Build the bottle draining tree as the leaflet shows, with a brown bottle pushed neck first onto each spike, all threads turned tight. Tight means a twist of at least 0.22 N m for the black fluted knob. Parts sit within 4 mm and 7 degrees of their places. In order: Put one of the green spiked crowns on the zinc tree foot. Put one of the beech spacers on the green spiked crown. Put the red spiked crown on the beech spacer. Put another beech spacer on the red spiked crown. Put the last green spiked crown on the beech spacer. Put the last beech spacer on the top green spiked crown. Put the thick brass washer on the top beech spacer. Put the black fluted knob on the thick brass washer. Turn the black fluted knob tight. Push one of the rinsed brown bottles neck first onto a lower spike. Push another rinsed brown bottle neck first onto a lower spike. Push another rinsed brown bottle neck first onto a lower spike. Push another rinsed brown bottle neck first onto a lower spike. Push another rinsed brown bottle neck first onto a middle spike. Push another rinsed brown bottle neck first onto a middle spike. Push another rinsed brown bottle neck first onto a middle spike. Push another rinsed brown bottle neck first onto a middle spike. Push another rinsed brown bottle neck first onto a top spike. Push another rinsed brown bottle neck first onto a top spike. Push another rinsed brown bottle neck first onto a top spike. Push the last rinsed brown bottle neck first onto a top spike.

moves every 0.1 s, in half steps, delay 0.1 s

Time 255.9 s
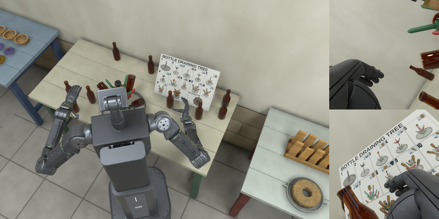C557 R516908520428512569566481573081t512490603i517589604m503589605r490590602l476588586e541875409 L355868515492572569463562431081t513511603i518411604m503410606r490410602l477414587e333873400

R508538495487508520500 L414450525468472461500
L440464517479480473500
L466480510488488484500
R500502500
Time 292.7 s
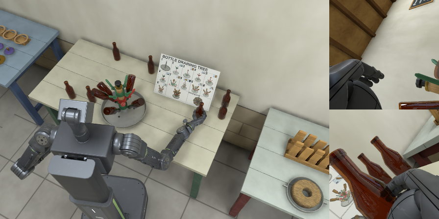C557 R552914511510507599599499490042t514513604i517568605m503567605r489568602l477565592e487891411 L376872489543504590448582521081t513511603i517412605m503410605r490410602l476412586e301878396

R475406475505508464500
R463406464507512444500t499535489
R451412455509514428500e515496437
R439414448512516414500
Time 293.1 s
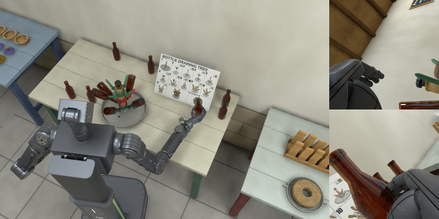C557 R548899507516503599596478485042t514513604i517568605m503567605r489568602l477565592e480894407 L376872489543504590448582521081t513511603i517412605m503410605r490410602l476412586e301878396

R428414446515516408500
R418414445517516402500
R409414446517516402500
R399414448518518401500t499535488i501480496m500488497r501495499
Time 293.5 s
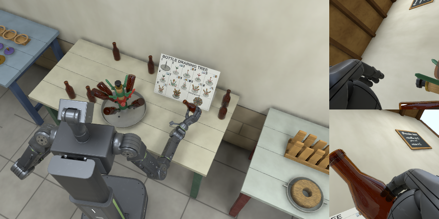C557 R537885498524487596571435474042t513513604i517567605m503567605r489568602l477565592e483893397 L376872489543504590448582521081t513511603i517412605m503410605r490410602l476412586e301878396

R389416451519518403500
R377418454522518406500
R369422460521516409500
R363424463523516412500
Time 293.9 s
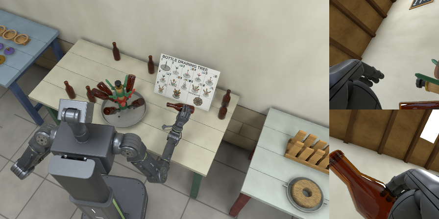C557 R519870490522466591525411461042t512512604i518567605m503567605r490568602l477566592e483892392 L376872489543504590448582521081t513511603i517412605m503410605r490410602l476412586e301878396

R360428465523516417500
R358430466525514419500
R358436469523516417500e522486482
R354442474524518414500
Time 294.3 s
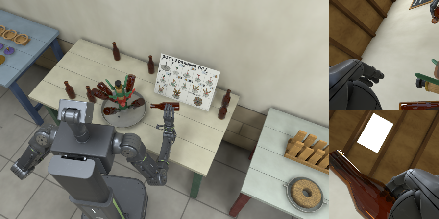C557 R496857484511448585479416451042t512512604i518567605m503567605r490568602l477566592e483891388 L376872489543504590448582521081t513511603i517412605m503410605r490410602l476412586e301878396

R349456481525520411500
R345470491525522409500
R343488502527526408500
R343506509527528408500
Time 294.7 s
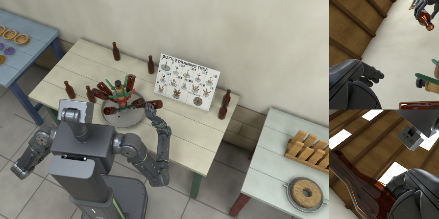C557 R471849481492436577436444447042t512512604i518567605m503567605r490568602l477566592e486889386 L376872489543504590448582521081t513511603i517412605m503410605r490410602l476412586e301878396

R347518516526530410500
R356524519526530413500
R375530522523526424500
R399536523518520442500
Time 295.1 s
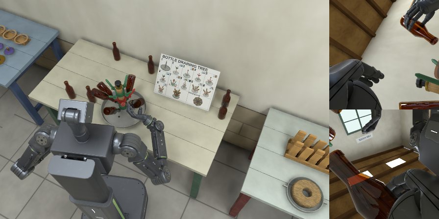C557 R446851484473434570411490456042t512512604i518567605m503567605r490568602l477566592e488889389 L376872489543504590448582521081t513511603i517412605m503410605r490410602l476412586e301878396

R429538523512512459500
R456538523506506475500
R476532518
R488522510
